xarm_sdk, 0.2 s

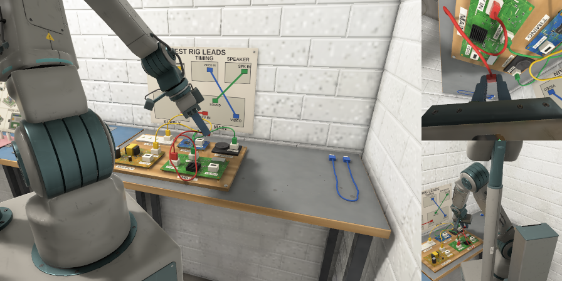R 435 142 928, 43 -27 -86, 48 88 -3, 18. Base. Camera -9 -413 1204, 59 70 -40, 76 -65 -1
arm.set_servo_cartesian([435.5, 142.2, 927.7, -177.7, 30.4, 152.6])
arm.set_gripper_position(139)
base.move(0.0, 0.0, 0.0)

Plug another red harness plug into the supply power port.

arm.set_servo_cartesian([412.9, 167.5, 926.7, -163.4, 21.4, 162.2])
arm.set_gripper_position(0)
base.move(-0.1, 0.0, 0.0)
